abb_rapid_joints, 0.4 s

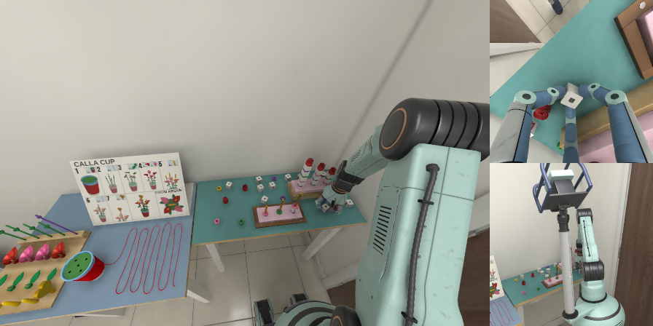R joints 29 35 111 9 27 -58, 383 -230 826, 0 0 -100, 93 36 0, 25, tips 0 -19 145, 19 10 146, -19 10 146. Torso joints 272. Base. Camera 53 199 1523, 69 -9 -72, -13 -99 0
MoveAbsJ [29.2,35.2,111.0,8.7,27.0,-58.0], vmax, fine, tool0;
g_MoveTo 25.3;
Set_thumb [0.0,-19.2,145.1];
Set_index [19.0,9.9,145.9];
Set_middle [-19.1,9.6,146.0];
Set_torso [272.0];
Set_base [0.0,0.0,0.0];

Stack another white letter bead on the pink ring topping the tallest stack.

MoveAbsJ [26.5,26.7,113.6,6.6,32.7,-48.9], vmax, fine, tool0;
g_MoveTo 10.6;
Set_thumb [0.0,-17.4,144.4];
Set_index [13.1,8.7,143.8];
Set_middle [-13.1,8.4,143.8];
Set_base [-0.2,-0.2,0.0];
